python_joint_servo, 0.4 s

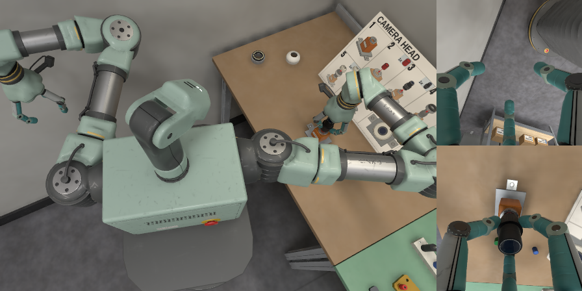R joints 80 111 -87 130 -122 99 -95, 213 -508 923, 1 0 -100, -10 -99 0, 31, tips 0 -22 145, 20 12 146, -20 12 146. L joints 98 -23 69 129 21 131 97, 322 359 1078, 0 0 -100, -27 -96 -1, 81, tips 0 49 146, 42 -24 146, -42 -24 146. Torso joints 353. Base. Camera -168 -63 1781, 39 -6 -92, -15 -99 0
right.servo_j([1.402, 1.939, -1.523, 2.271, -2.131, 1.730, -1.662])
right.gripper.move(0.031)
right.move_thumb(0.000, -0.022, 0.145)
right.move_index(0.020, 0.012, 0.146)
right.move_middle(-0.020, 0.012, 0.146)
left.servo_j([1.713, -0.399, 1.197, 2.247, 0.368, 2.285, 1.687])
left.gripper.move(0.081)
left.move_thumb(0.000, 0.049, 0.146)
left.move_index(0.042, -0.024, 0.146)
left.move_middle(-0.042, -0.024, 0.146)
torso.move(0.353)
base.move(0.000, 0.000, 0.000)

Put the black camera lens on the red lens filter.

right.servo_j([1.401, 1.933, -1.563, 2.265, -2.138, 1.688, -1.609])
right.gripper.move(0.016)
right.move_thumb(0.000, 0.008, 0.127)
right.move_index(-0.017, -0.009, 0.117)
right.move_middle(0.016, -0.010, 0.117)
left.servo_j([1.713, -0.401, 1.196, 2.247, 0.367, 2.285, 1.689])
left.gripper.move(0.082)
